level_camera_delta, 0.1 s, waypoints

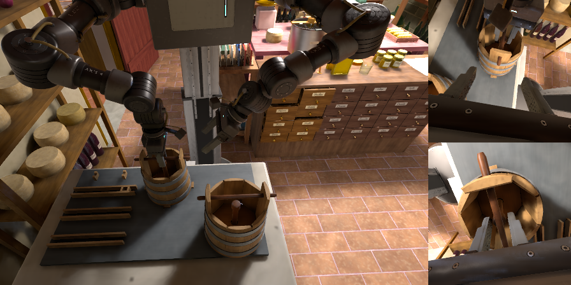R -186 600 531, 2 100 0, 4 0 -100, 29. L -33 511 537, -67 74 -2, -3 0 100, 80. Base. Camera 774, -1 70 71, 100 1 0

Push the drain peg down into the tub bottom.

R500492500500500499500 L500500500500500499500 B500500500
